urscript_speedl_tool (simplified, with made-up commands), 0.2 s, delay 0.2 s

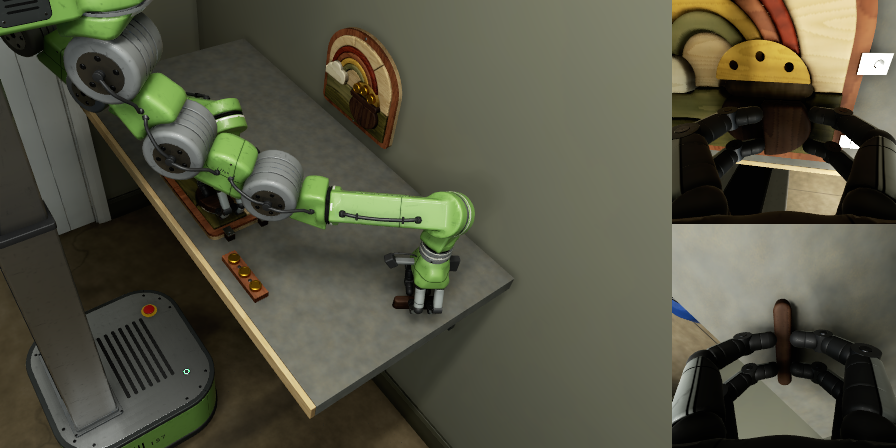R 271 966 729, 0 100 0, -6 0 100, 12, tips 18 -14 130, 18 14 130, -18 14 131, -18 -14 131. L -162 954 957, -8 99 11, 58 13 -80, 42, tips 19 30 132, 18 -28 130, -18 -28 129, -18 28 130. Base. Camera 984, 8 72 69, 99 -10 0

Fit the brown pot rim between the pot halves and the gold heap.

right: speedl(in_tool([0.000, 0.000, 0.000, 0.00, 0.00, 0.00]), a=5)
right: rq_move(255)
right: set_thumb([0.000, 0.000, 0.000])
right: set_index([0.000, 0.000, 0.000])
right: set_middle([0.000, 0.000, 0.000])
right: set_ring([0.000, 0.000, 0.000])
left: speedl(in_tool([0.004, 0.007, -0.001, 0.00, 0.00, 0.00]), a=5)
left: rq_move(199)
left: set_thumb([0.000, 0.000, 0.000])
left: set_index([0.000, 0.000, 0.000])
left: set_middle([0.000, 0.000, 0.000])
left: set_ring([0.000, 0.000, 0.000])
set_base([0.000, 0.000, 0.00])
